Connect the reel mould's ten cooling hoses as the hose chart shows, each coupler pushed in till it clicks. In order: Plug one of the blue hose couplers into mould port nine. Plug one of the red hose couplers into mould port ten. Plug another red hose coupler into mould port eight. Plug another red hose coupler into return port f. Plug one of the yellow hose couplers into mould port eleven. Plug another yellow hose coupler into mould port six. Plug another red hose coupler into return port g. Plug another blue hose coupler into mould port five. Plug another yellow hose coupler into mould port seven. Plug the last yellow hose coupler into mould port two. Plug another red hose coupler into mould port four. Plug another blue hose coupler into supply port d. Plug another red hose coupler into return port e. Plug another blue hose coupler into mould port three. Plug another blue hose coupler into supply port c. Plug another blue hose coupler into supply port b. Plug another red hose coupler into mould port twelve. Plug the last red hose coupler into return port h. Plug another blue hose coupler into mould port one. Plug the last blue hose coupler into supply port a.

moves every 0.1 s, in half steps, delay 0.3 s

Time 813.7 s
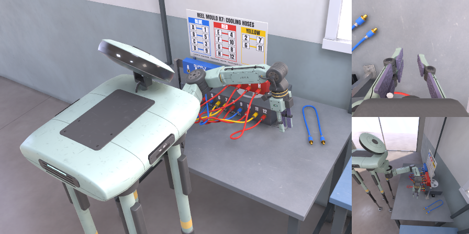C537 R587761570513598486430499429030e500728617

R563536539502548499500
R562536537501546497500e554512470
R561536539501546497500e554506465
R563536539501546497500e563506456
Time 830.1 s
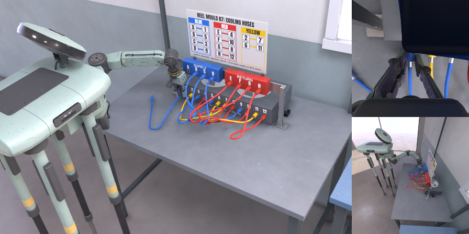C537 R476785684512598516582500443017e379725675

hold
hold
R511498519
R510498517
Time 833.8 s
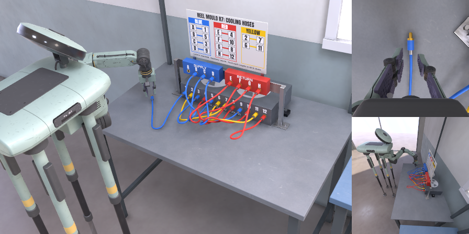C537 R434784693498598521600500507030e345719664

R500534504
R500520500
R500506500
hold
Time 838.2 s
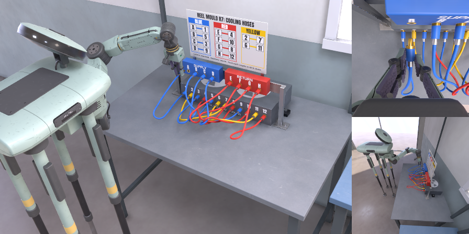C537 R478746674512598517581500441017e384709670

hold
hold
hold
R504498509498500501500
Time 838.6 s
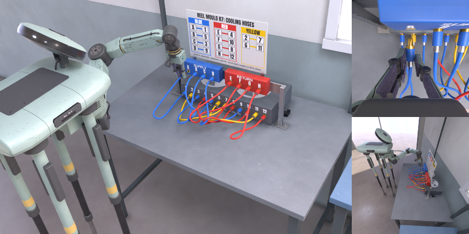C537 R479750675512598517581500441017e384711671

R511498519
R514500520
R513500518
R513500518504500498500
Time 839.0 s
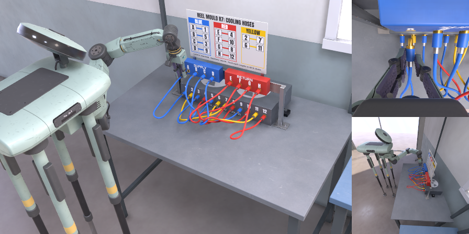C537 R480750677512598516581500441017e385711671

R514500520
R516498523505500497500e508496498
R517498525505500496500e505494497
R516498523
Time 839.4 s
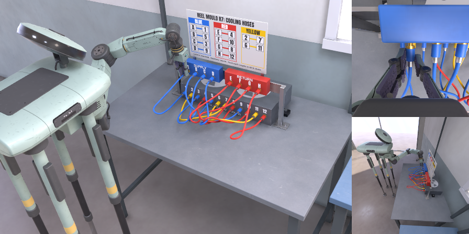C537 R483750680512598517581500441017e388712671

R511498519506498495500
hold
hold
R506498508503500496500
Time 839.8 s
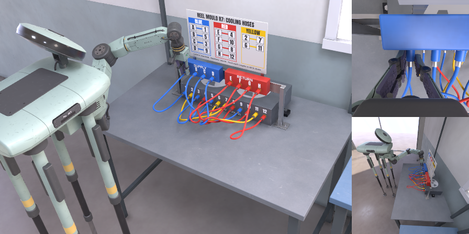C537 R484750682511598516581500441017e390712671

R501500502501500497513
R500500500
R499500498500500500500
hold
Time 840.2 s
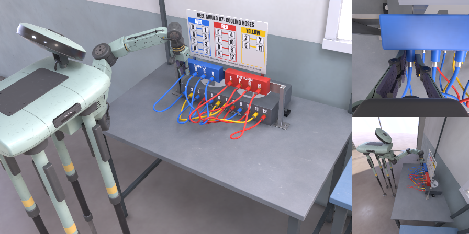C537 R484750682511598516581500441017e390712671

R500496500
R500478500
R496458497502500499503
R480438485
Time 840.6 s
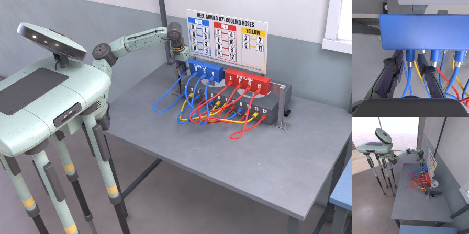C537 R484750681511598516581500441030e389712671

R459432471500500500510e469464486
R435450452e440470487
R415478439498500501509e420488490
R406494434e413500491
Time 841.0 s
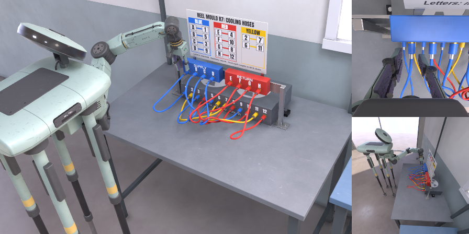C537 R481740680512598517581500441034e389708670

R406496434498500501509e414502488
R404496431e414504483
R405496432498500501509e420508481
R406496434e423510477
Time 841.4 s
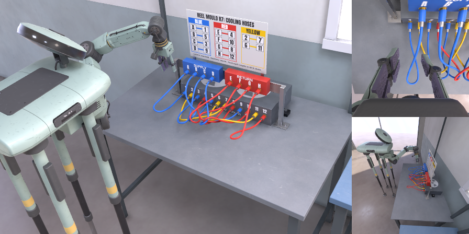C537 R463734667512598517581500441046e373704667

R413496440496500502505e433510477
R431498449
R451498463499500503500
R476500483
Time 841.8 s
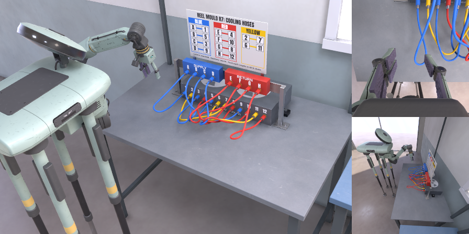C537 R443733653513598517581500441059e355706663

hold
hold
hold
hold
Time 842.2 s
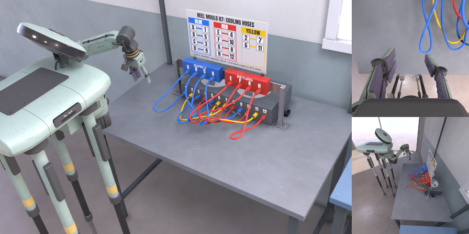C537 R434733646512598517581500441060e346707660

hold
hold
hold
hold
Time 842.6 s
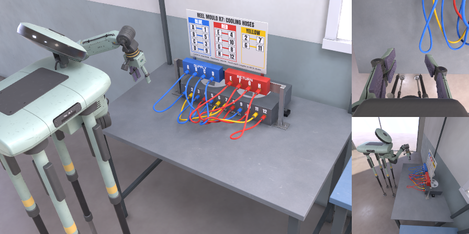C537 R434733646512598517581500441060e347707660

hold
hold
hold
hold
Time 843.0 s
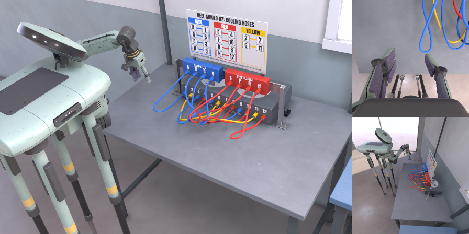C537 R434733646512598517581500441060e347707660

hold
hold
hold
hold
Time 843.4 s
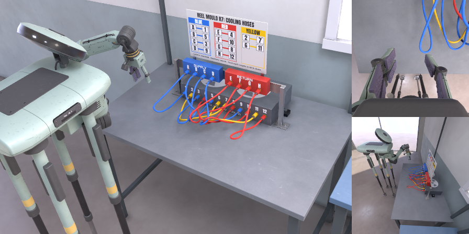C537 R434733646512598517581500441060e347707660

done
